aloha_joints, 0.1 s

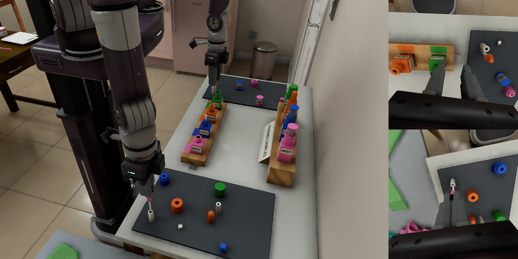R joints 42 31 43 98 0 9 -41, 298 -401 123, 0 0 -100, 1 100 0, 4. L joints -2 31 41 112 -8 -3 1, 325 175 119, 0 -1 -100, 16 99 -1, 31. Torso joints 895. Base. Camera 524 -780 646, -22 75 -62, 96 29 1
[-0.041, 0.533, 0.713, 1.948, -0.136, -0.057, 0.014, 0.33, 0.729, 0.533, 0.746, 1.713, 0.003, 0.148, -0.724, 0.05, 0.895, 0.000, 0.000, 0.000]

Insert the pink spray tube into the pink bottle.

[0.149, 0.484, 0.789, 1.912, -0.134, -0.046, -0.154, 0.33, 0.681, 0.449, 0.738, 1.784, 0.000, 0.174, -0.672, 0.00, 0.895, 0.000, 0.000, 0.000]
